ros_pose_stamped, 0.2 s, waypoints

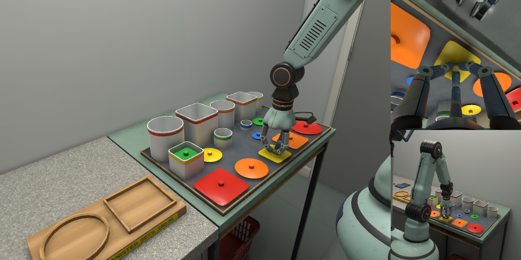R 303 20 946, 1 0 -100, -3 100 0, 12, tips 0 -14 147, 12 7 147, -12 7 147. Base. Camera -29 671 1393, 65 -59 -48, -68 -73 -3
pose: {position: {x: 0.3028, y: 0.0204, z: 0.9459}, orientation: {x: -0.017, y: 1.000, z: -0.002, w: 0.004}}
gripper: {position: 0.0119}
thumb: {thumb_x: 0.0000, thumb_y: -0.0138, thumb_z: 0.1467}
index: {index_x: 0.0124, index_y: 0.0072, index_z: 0.1466}
middle: {middle_x: -0.0116, middle_y: 0.0072, middle_z: 0.1470}
base: {forward: 0.0000, left: 0.0000, turn_left: 0.000}

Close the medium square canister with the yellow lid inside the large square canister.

pose: {position: {x: 0.3038, y: 0.0216, z: 0.9478}, orientation: {x: -0.017, y: 1.000, z: -0.002, w: 0.004}}
gripper: {position: 0.0000}
thumb: {thumb_x: 0.0000, thumb_y: -0.0042, thumb_z: 0.1418}
index: {index_x: 0.0003, index_y: 0.0005, index_z: 0.1396}
middle: {middle_x: 0.0009, middle_y: -0.0005, middle_z: 0.1391}
base: {forward: -0.0002, left: -0.0001, turn_left: 0.000}
